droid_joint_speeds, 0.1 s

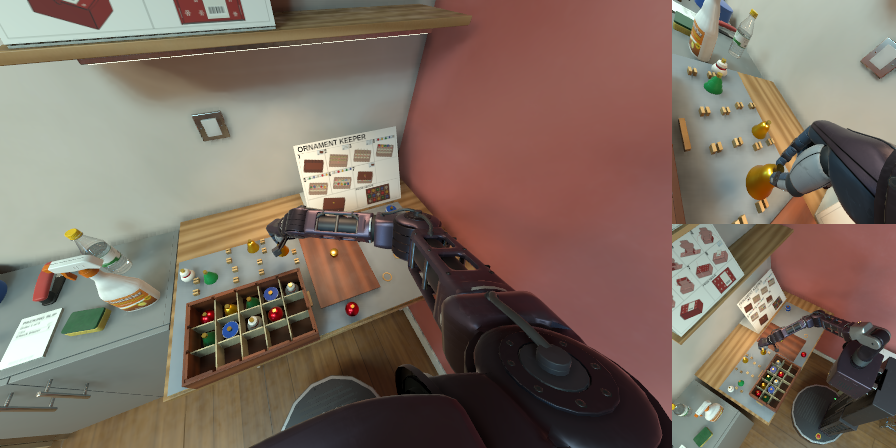R joints 58 25 -81 83 37 -46 39, 568 1 123, 7 4 -100, 86 50 8, 1, tips 12 29 105, 13 50 106, 5 37 58, -8 35 51, -18 33 47. Torso joints 827. Base. Head -20 50. Camera 124 -28 704, 60 -22 -77, -34 -94 0

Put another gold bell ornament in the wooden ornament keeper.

[-0.29, 0.35, 0.08, 1.17, -0.54, -0.62, 0.58, 0.99, 0.000, 0.000, 0.000, 0.000, 0.000, 0.000, 0.000, 0.000, 0.000, 0.000, 0.000, 0.000, 0.000, 0.000, 0.000, -0.001, 0.000, 0.000, 0.00, 0.00, 0.00]
